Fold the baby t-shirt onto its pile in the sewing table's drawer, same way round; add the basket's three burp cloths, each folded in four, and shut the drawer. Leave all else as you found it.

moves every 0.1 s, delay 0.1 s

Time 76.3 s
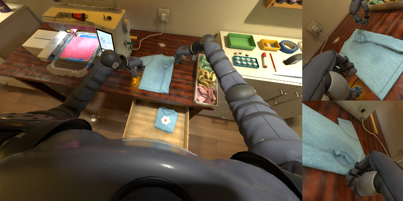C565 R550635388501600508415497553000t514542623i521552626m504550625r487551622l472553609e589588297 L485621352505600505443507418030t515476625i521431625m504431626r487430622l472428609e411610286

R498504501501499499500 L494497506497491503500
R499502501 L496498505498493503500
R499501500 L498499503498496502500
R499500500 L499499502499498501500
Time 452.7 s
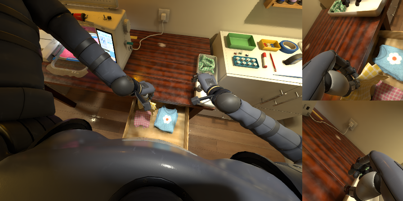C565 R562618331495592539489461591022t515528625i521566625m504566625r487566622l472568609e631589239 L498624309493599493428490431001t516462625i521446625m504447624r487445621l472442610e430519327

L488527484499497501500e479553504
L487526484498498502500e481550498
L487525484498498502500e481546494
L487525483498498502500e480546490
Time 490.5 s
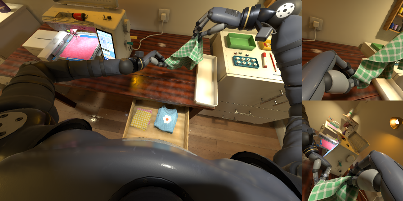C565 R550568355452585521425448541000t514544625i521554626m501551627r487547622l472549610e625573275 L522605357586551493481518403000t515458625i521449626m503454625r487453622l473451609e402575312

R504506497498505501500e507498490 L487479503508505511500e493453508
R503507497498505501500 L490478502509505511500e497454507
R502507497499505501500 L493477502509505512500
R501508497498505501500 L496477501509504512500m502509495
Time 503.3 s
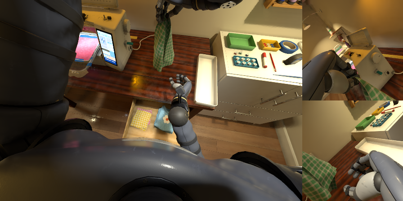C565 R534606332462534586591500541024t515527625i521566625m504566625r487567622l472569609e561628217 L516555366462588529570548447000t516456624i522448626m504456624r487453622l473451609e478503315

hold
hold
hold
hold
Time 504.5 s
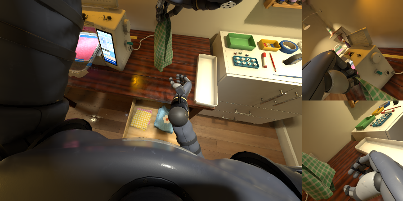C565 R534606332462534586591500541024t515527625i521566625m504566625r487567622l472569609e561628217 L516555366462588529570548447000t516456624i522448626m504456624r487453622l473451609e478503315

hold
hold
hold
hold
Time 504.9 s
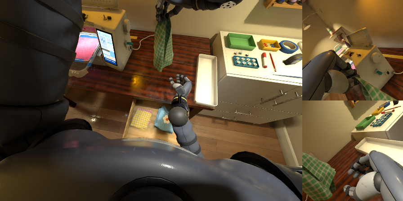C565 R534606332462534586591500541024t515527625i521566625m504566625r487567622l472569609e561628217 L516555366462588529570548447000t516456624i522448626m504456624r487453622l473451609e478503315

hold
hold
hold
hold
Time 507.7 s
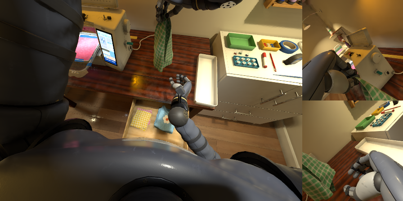C565 R534606332462534586591500541024t515527625i521566625m504566625r487567622l472569609e579627230 L516555366462588529570548447000t516456624i522448626m504456624r487453622l473451609e478503315

R499499502500501500500t500497500i500503500m500504500r500503500l500503500e515494522
R498497504500503500500e497499513
R496495507500506500500
R495494509500508500500
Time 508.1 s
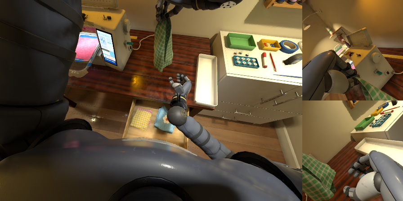C565 R533605333464534587592500539029t515525625i521569625m504569625r487569622l472571609e585625239 L516555366462588529570548447000t516456624i522448626m504456624r487453622l473451609e478503315

R494493512500510500500e474503522
R492492515500513500500e470501528
R490493517500514500500
R490494517500514500500
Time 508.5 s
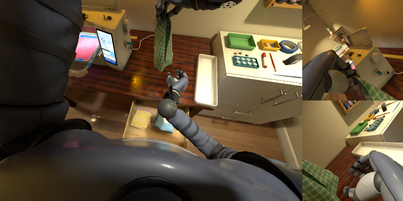C565 R531602338478534591597500524030t515524625i521569625m504570625r487569622l472572609e573626248 L516555366462588529570548447000t516456624i522448626m504456624r487453622l473451609e478503315

R490495517500510500500
R490497517500506500500
R491498514e488495517
R493499512e497494517
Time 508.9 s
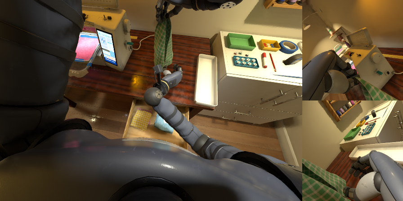C565 R527600346493534594600500508030t515524625i521569625m504570625r487569622l472572609e560625256 L516555366462588529570548447000t516456624i522448626m504456624r487453622l473451609e478503315

R494500509e500495514
R495500506e501495512
R498499504e502497508
hold
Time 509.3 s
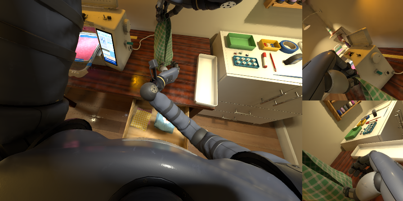C565 R524600350493534594600500507030t515524625i521569625m504570625r487569622l472572609e559622263 L516555366462588529570548447000t516456624i522448626m504456624r487453622l473451609e478503315

R500500500
hold
hold
hold
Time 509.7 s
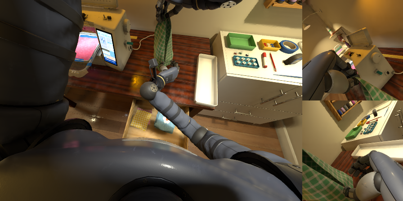C565 R524600351493534594600500508030t515524625i521569625m504570625r487569622l472572609e559622264 L516555366462588529570548447000t516456624i522448626m504456624r487453622l473451609e478503315

hold
hold
hold
hold
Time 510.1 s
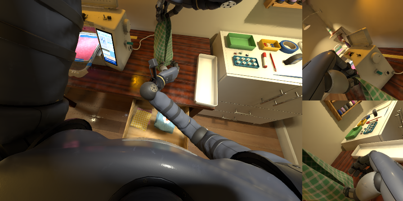C565 R524600351493534594600500508030t515524625i521569625m504570625r487569622l472572609e559622264 L516555366462588529570548447000t516456624i522448626m504456624r487453622l473451609e478503315

hold
hold
R500500501e502498504
R501500503e504496507
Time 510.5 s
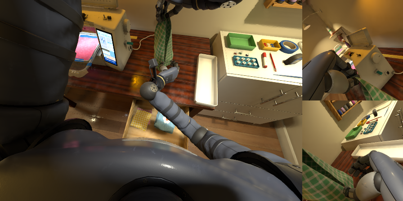C565 R524600351493534594600500508030t515524625i521569625m504570625r487569622l472572609e559622264 L516555366462588529570548447000t516456624i522448626m504456624r487453622l473451609e478503315

R501500504e503497507
R501500506e501498505
R502499508e499497505
R502499508e500497505
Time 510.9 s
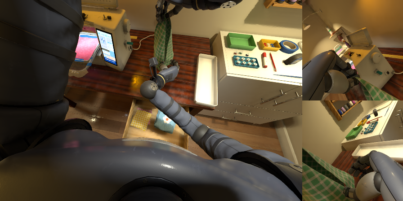C565 R525600353493534594600500508030t515524625i521569625m504570625r487569622l472572609e561621266 L516555366462588529570548447000t516456624i522448626m504456624r487453622l473451609e478503315

R501500507e502496507
R501500507e503495508
R501500505e502497506
R501500503e501499504
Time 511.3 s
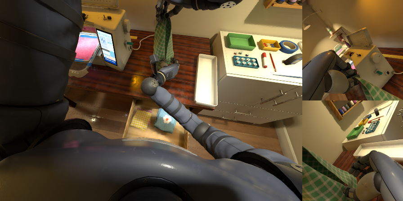C565 R525600356493534594600500508030t515524625i521569625m504570625r487569622l472572609e562620269 L516555366462588529570548447000t516456624i522448626m504456624r487453622l473451609e478503315

Re500499502
hold
hold
R500500500
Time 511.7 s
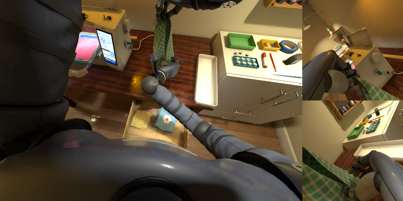C565 R525599357493534594600500508030t515524625i521569625m504570625r487569622l472572609e562619270 L516555366462588529570548447000t516456624i522448626m504456624r487453622l473451609e478503315

hold
hold
hold
hold
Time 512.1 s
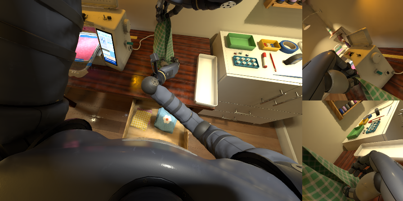C565 R525600357493534594600500508030t515524625i521569625m504570625r487569622l472572609e562619270 L516555366462588529570548447000t516456624i522448626m504456624r487453622l473451609e478503315

hold
hold
hold
hold
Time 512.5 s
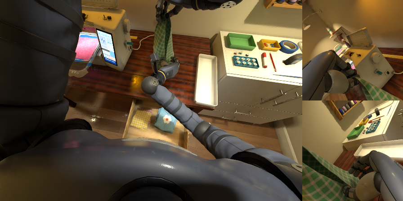C565 R525599357493534594600500508030t515524625i521569625m504570625r487569622l472572609e562619270 L516555366462588529570548447000t516456624i522448626m504456624r487453622l473451609e478503315

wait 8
R501500498 L500498500
R502501495502500500500 L500497500
R502502492504499500500 L500495499
R503503490505498501500 L500493499
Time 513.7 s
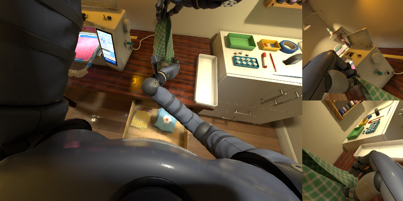C565 R526600356493532594600500508030t515524625i521569625m504570625r487569622l472572609e563620269 L516554366462588529570548447000t516456624i522448626m504456624r487453622l473451609e478503315

R504504489506498501500 L500490500
R505504489507498500500 L500489500e500493495
R504504492508498500500 L499489500e500492494
R503503495508497501500 L500489500e500494495
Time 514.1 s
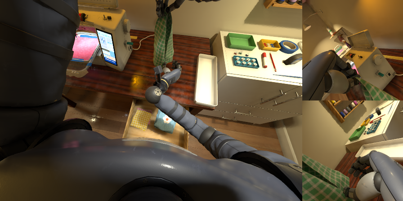C565 R528601351489523597599500511030t515524625i521569625m504570625r487569622l472572609e568622264 L516550366462588529570548447000t516456624i522448626m504456624r487453622l473451609e478501314

R502503498508497502500 L500490500e500495496
R501503500508498502500 L500490500
R501503500508498501500 L500490500
R502503500509498501500 L500490500
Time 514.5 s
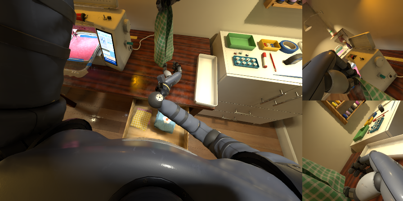C565 R528602351485510598599501515030t515524625i521569625m504570625r487569622l472572609e573622260 L516545366462588529570548447000t516456624i522448626m504456624r487453622l473451609e478498312

R502503501509498501500 L500490500
R501502501508497501500 L500490499
R501502502508497502500 L500491499e501494495
R501502503508498502500 L500491500e501494495
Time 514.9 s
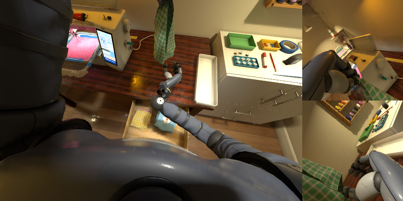C565 R529602351481497598598500519030t515524625i521569625m504570625r487569622l472572609e577622259 L516541366462588529570548447000t516456624i522448626m504456624r487453622l473451609e478497311

R500500503507498501500e492507485 L500493500e500496496
R500500503506498501500e475515467 L500495500
R499499502505498501500e461517457 L499495500
R501501500e455512457 L499496499
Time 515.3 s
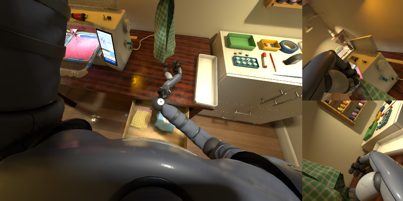C565 R529602353478486597598500522030t515524625i521569625m504570625r487570622l472572609e573625252 L516538366462588529570548447000t516456624i522448626m504456624r487453622l473451609e478495309

R502503499e470506472
Re489501491
hold
hold
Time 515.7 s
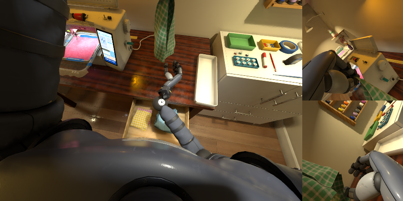C565 R529603353478485596597500523030t515524625i521569625m504570625r487570622l472572609e561628240 L516537366462588529570548447000t516456624i522448626m504456624r487453622l473451609e478494309

R500500500
hold
hold
hold
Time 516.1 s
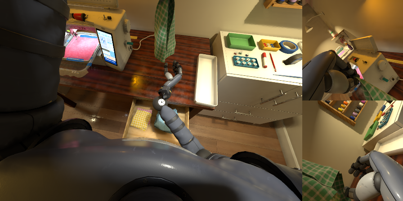C565 R529603353478485596597500522030t515524625i521569625m504570625r487570622l472572609e561628240 L516538366462588529570548447000t516456624i522448626m504456624r487453622l473451609e478494309

hold
hold
hold
hold
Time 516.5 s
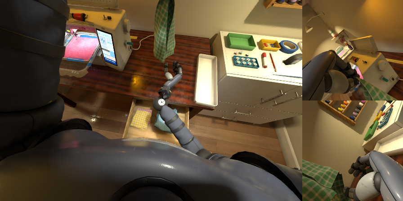C565 R529603353478485596597500522030t515524625i521569625m504570625r487570622l472572609e561628240 L516538366462588529570548447000t516456624i522448626m504456624r487453622l473451609e478494309

hold
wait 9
R499500500500501498500
R499500500501502497500
R499500501502502496500
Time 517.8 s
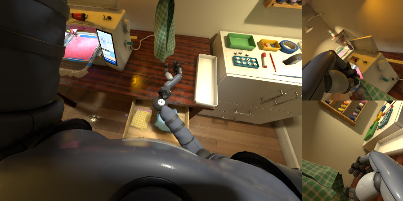C565 R529603353478485597598499522030t515524625i521569625m504570625r487570622l472572609e561628240 L516538366462588529570548447000t516456624i522448626m504456624r487453622l473451609e478494309

R499499501502503494500
R500499502502504492500e503499509
R499499502502504491500e508498514
R499499502502505490500
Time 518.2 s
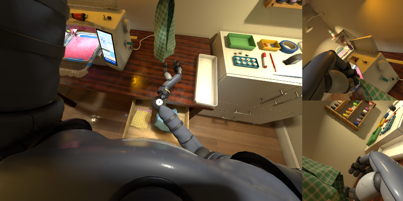C565 R529603353481484597598490517030t515524625i521569625m504570625r487569622l472572609e561628242 L516538366462588529570548447000t516456624i522448626m504456624r487453622l473451609e478494309

R499498502502505490500
R499498502503505491500e506497513
R499498502503505491500e510496517
R499498502502504490500
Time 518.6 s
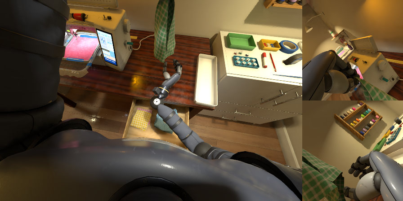C565 R529602354486483598596475509030t515524625i521569625m504570625r487569622l472572609e563627248 L516537366462588529570548447000t516456624i522448626m504456624r487453622l473451609e478494309

R499497502502504490500
R499496501503505491500
R499496501503505491500
R499497502502505490500
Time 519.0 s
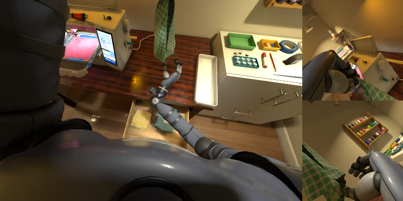C565 R528601355491481598592461501030t515524625i521569625m504570625r487570622l472572609e565626252 L515538366462588529570548447000t516456624i522448626m504456624r487453622l473451609e478494309

R499497502502504490500
R499496502503504491500e507496512
R500496501503505491500e510494516
R500495502502505491500e507495513
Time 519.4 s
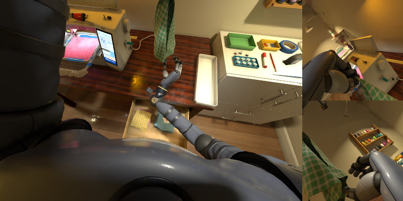C565 R528599356494478597585447493030t515524625i521569625m504570625r487570622l472572609e566625256 L516538366462588529570548447000t516456624i522448626m504456624r487453622l473451609e478494309

R499495502502504491500
R499492501502503494500
R500489501
R500487501
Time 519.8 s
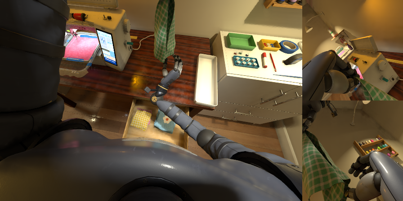C565 R528596356498475597577438486030t515524625i521569625m504570625r487570622l472572609e568623260 L516538366462588529570548447000t516456624i522448626m504456624r487453622l473451609e478494309

R500488501
R500489501
R500491501
R500493500
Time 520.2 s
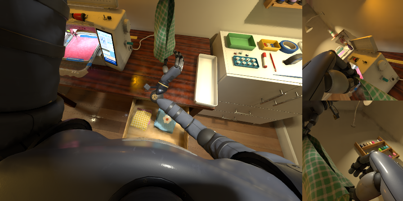C565 R528591357498475597577438486030t515524625i521569625m504570625r487570622l472572609e568623261 L516537366462588529570548447000t516456624i522448626m504456624r487453622l473451609e478494309

R500495500
hold
hold
hold
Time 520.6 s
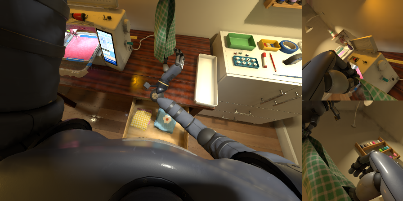C565 R528589357498475597577438486030t515524625i521569625m504570625r487570622l472572609e568623262 L516537366462588529570548447000t516456624i522448626m504456624r487453622l473451609e478494309

hold
hold
hold
hold
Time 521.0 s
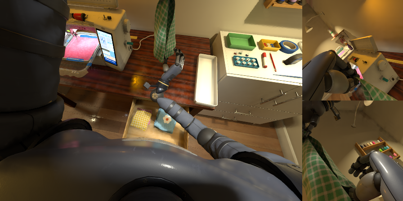C565 R528589357498475597577438486030t515524625i521569625m504570625r487570622l472572609e568623262 L516537366462588529570548447000t516456624i522448626m504456624r487453622l473451609e478494309

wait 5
R500499499
hold
R499498498
R499498497
R499498497
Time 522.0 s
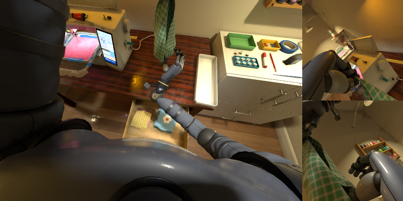C565 R528588356498475597577438486030t515524625i521569625m504570625r487570622l472572609e568623261 L516538366462588529570548447000t516456624i522448626m504456624r487453622l473451609e478494309

hold
hold
hold
Rt500507499i500496500m500495500r500494500l500495500
hold
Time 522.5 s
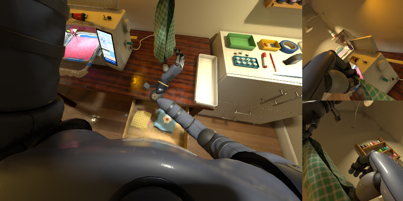C565 R528588356498475597577438486030t515524625i521569625m504570625r487569622l472571609e568623261 L516538366462588529570548447000t516456624i522448626m504456624r487453622l473451609e478494309

Rt500506500i500496500m500495500r500494500l500495500
Rt500504500i500496500m500495500r500494500l500495500
Rt500503500i500496500m500495500r500494500l500495500
Rt500504500i500496500m500495500r500494500l501495500
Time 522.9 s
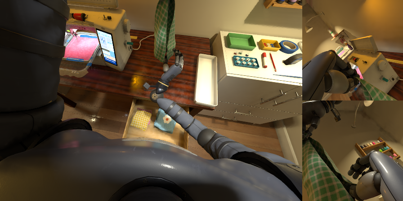C565 R528588356498475597577438486016t515532624i521563625m504563625r487561622l472564609e568623261 L516537366462588529570548447000t516456624i522448626m504456624r487453622l473451609e478494309

Rt500504500i500495500m500495500r500494500l501495500
Rt500504500i500495500m500495500r500494500l500495500
Rt500504500i500495500m500495500r500494499l500496500
Rt500504500i500495500m500495500r500494499l500495500
